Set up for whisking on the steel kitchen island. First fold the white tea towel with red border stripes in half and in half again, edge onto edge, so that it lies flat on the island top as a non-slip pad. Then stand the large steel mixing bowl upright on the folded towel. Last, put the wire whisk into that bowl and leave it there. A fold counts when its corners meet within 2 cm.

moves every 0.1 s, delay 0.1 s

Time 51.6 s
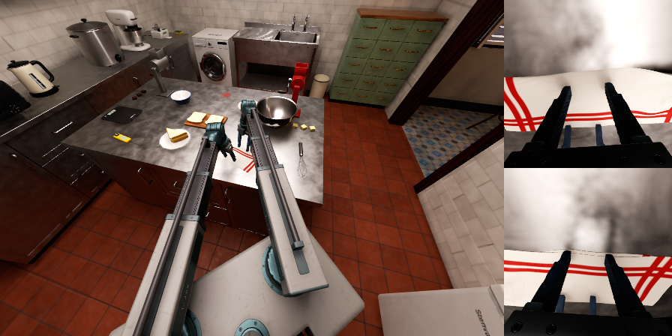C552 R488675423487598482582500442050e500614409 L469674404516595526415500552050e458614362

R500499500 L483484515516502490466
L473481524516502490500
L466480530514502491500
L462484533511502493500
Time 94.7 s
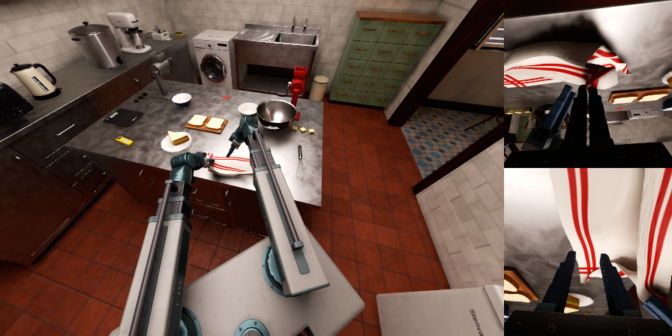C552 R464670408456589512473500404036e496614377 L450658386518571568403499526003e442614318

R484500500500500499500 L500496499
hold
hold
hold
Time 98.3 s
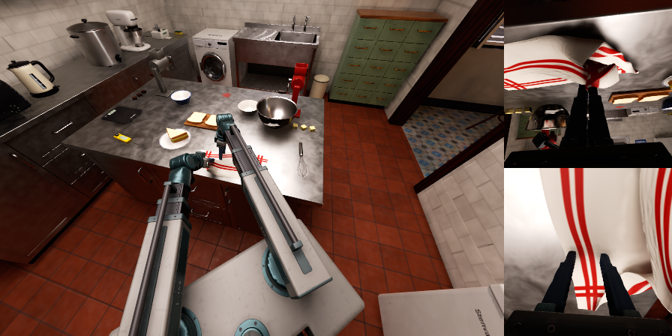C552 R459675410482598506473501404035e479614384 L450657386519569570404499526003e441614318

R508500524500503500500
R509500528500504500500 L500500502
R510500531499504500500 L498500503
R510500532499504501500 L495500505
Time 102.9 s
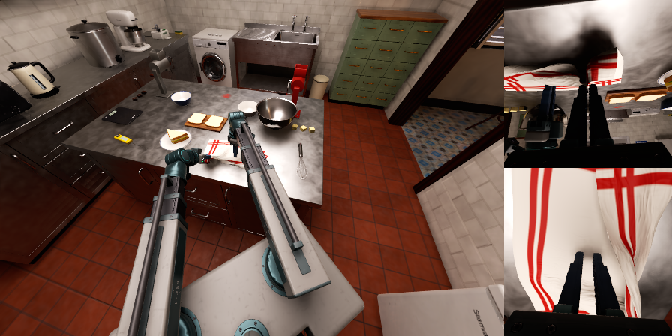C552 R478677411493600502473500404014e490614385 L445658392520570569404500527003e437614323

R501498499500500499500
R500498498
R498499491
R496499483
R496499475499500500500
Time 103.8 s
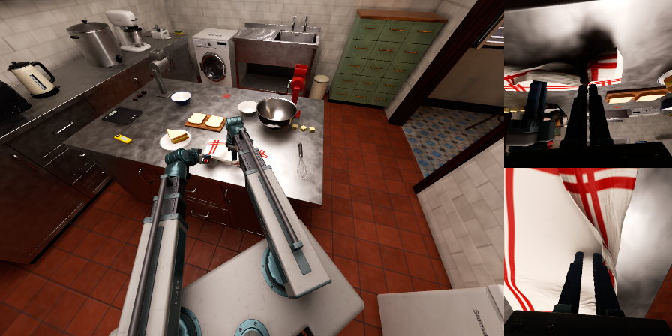C552 R478677397494600502473500404014e491614370 L445658392520570569404500527003e437614323

R521499476500500499500
R523499477
R524499477499500498500
R524499477499500498500
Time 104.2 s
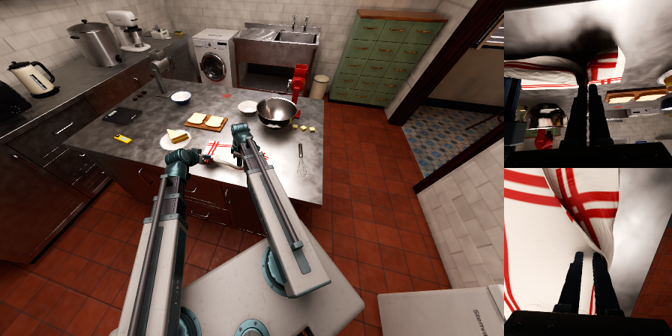C552 R487677386495600502473500404014e499614360 L445658392520570569404500527003e437614323

R522499476499500497500
R522499475499500496500
R522499475499500495500
R521499474498500494500
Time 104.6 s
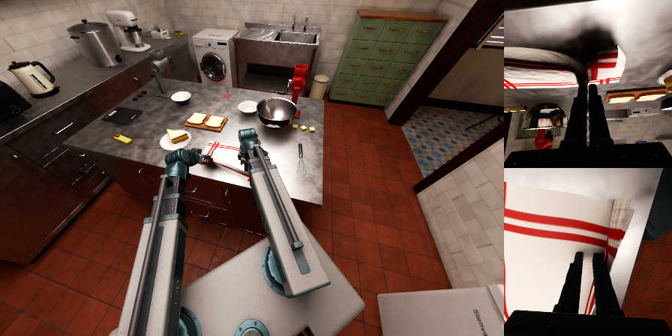C552 R497677376499600500473500404014e504614351 L445658392520570569404500527003e437614324

R521498474498500492500
R524497477497500488500
R526495481496500486500
R523494488496500487500
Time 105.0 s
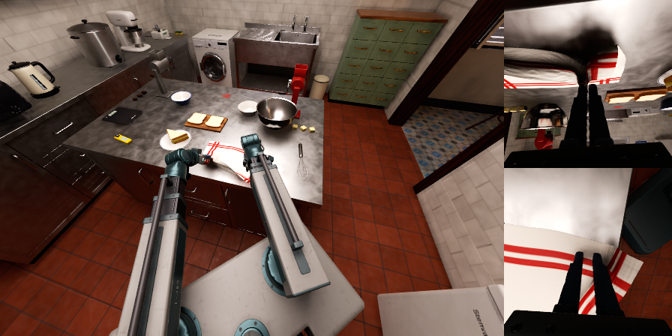C552 R507676366514599496473500404014e505614344 L445658392520570569404500527003e437614324

R516495493497500490500
R508496496
R503498498500500498500
hold
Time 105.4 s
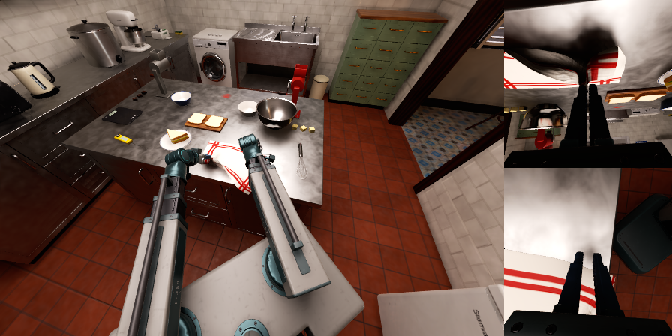C552 R513675364525597493473500404014e504614344 L445658392520570569404500527003e437614324

hold
hold
hold
hold
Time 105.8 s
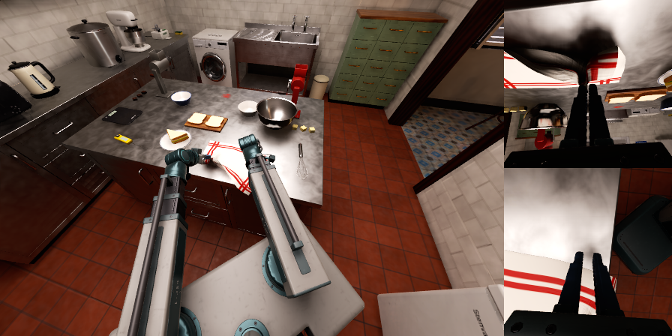C552 R513675364525597493473500404014e504614344 L445658392520570569404500527003e437614324

R500499500
hold
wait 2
R498499506499502499540 L493505492497500501500
R496498514499504498540 L485511484493501503500
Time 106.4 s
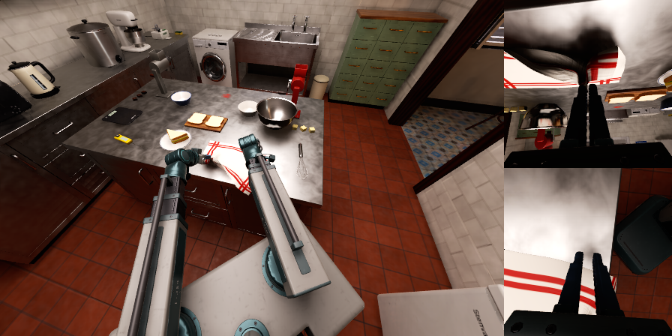C552 R512674365526596492472500404014e503614346 L444659391519571568404500527003e436614323

R493497522499506497540 L478517478488502504500
R493496525499508497540 L475519474486503504540
R494496522499507497540 L477516477487503504540
R495496516499505497533 L483511482490502503540
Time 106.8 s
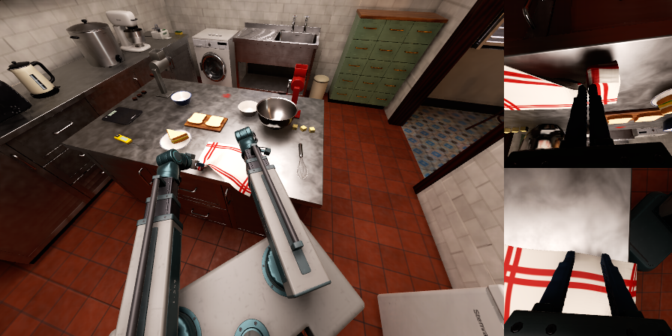C552 R510674375529595488463500407053e499614358 L434666381517583553405500531003e430614323

R497497508 L491505490495501502540
R500498501500501500500 L498501496498500501540
L501499499500500500540
L500498500500501501540
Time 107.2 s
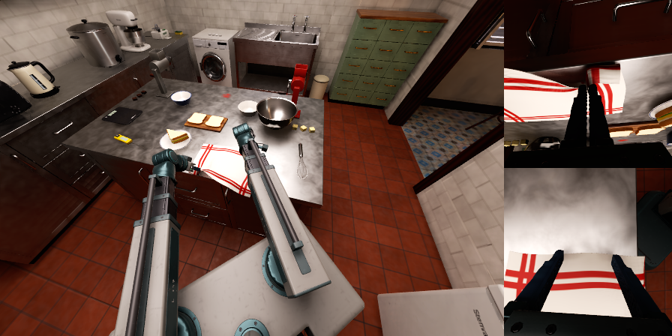C552 R509673377530594487460500408072e497614362 L432668379516586549405500531004e428614323

L494498501501507502540
L489498503503515504540
L484497507504523505540
L483498510504529505500
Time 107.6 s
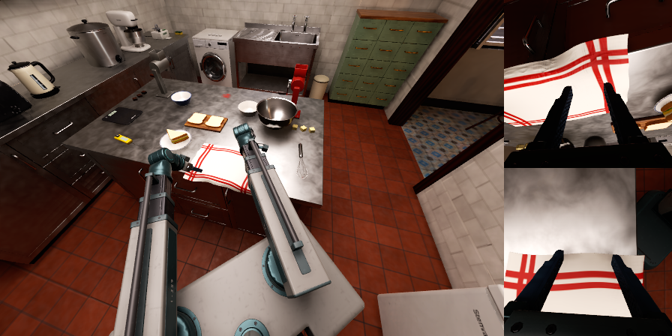C552 R509673377530595487460500408072e498614361 L428667380522585548414494550061e422614326

L484499513503531504500
L488500515501531503500
L492501517499532502500
L494502519497532501500
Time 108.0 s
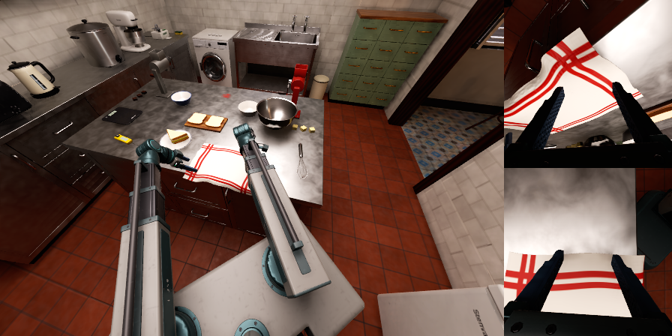C552 R509673377530595487460500408072e498614361 L422668387538586535446490584072e408614342

L498503521495531502500
L500504522494531503500
R500499499 L504504524494530504500
L506504526495530505500
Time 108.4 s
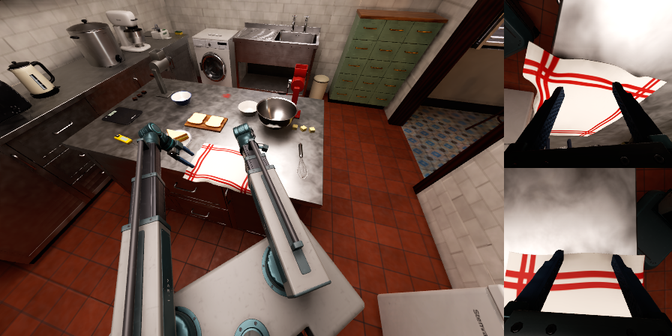C552 R509673377530595487460500408072e498614361 L422670397545589508490497599072e403614368

L509504529497531505500
L511503530499530505500
L511502526500524504500
L509500519501517503500
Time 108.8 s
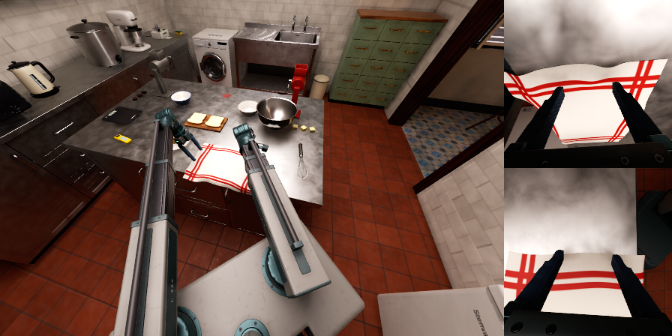C552 R509673377530595487460500408072e498614361 L426672409537592487532500595072e410614393

R500498499 L505499510501509501500
hold
L500498499501500500500
hold
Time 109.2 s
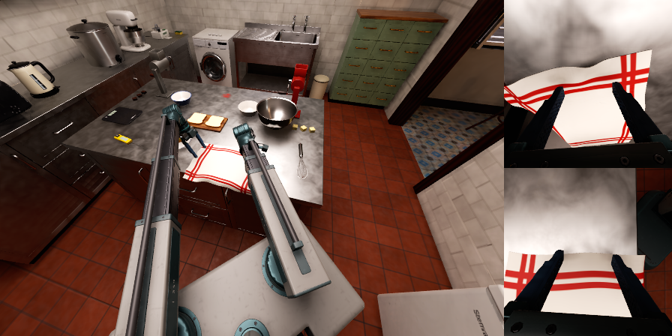C552 R509673377530595487460500408072e498614361 L428672412535592485540500592072e412614397

R499498499500499500500 L498498496500499501500
R493498499500494500500 L489500480501494503500
R487498498501490499500 L480502466502490505500
R490498498501492499500 L484501472502492503500
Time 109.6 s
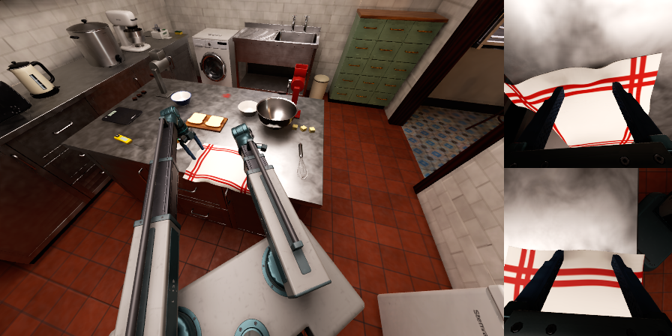C552 R506673377531594489468500405072e495614360 L423673405532594489533500595072e410614387

hold
R500499500
hold
R500499499 L500499498
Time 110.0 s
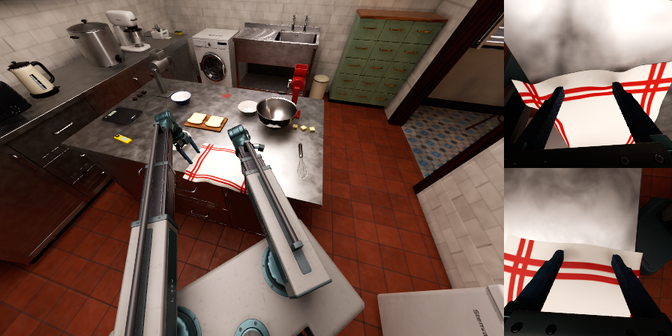C552 R505673377532594491470500404072e494614359 L422673403532594491530499595072e409614384

R500502499 L500502498
R501506499e500507501 L500506499e501507501
R500506499e500508501 L500506499e501508501
hold
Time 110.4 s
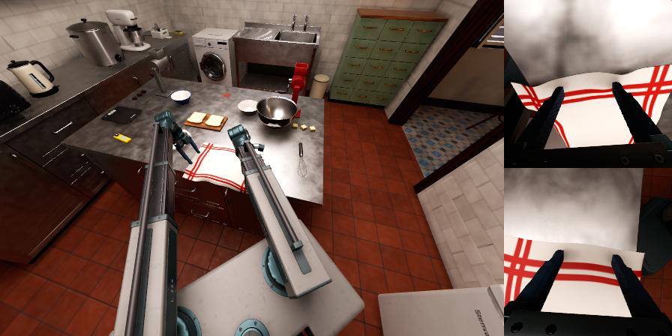C552 R505673377532594490470500404072e494614359 L422673403532594490530500595072e409614384

R500499499
hold
hold
R500498499499500499500 L501501500501500504500
L501503500501499507500
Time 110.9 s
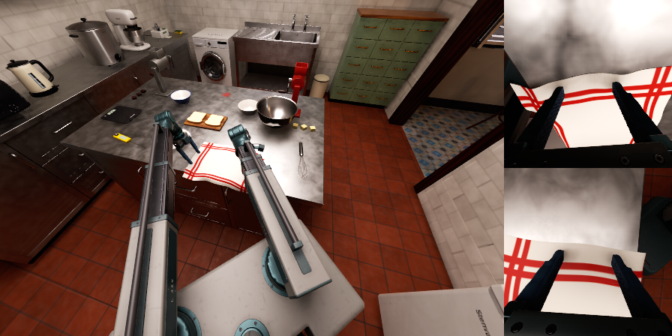C552 R505673377532594490470500405072e494614359 L422674403530595491530500595072e410614384

R501498499 L501502500501499506500
L499501499501500504500
L499500499501500503500
L500500499501500502500
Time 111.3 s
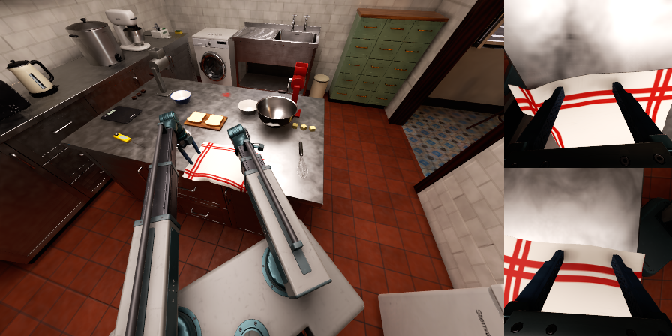C552 R505673377533594490470500404072e493614360 L422675403523597493529500596073e413614383

hold
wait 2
L500500499500500500490
L500500499500500500490
L500500499500500500490
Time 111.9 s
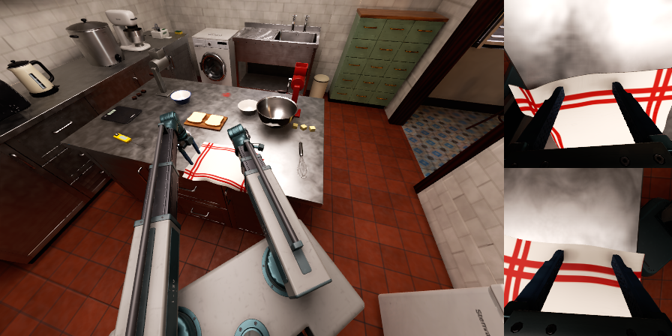C552 R505673377533594490470500404072e493614360 L422675403522597493529500596072e414614383

hold
L500500500500500500490
L500500500500500500490
L500500500500500500490
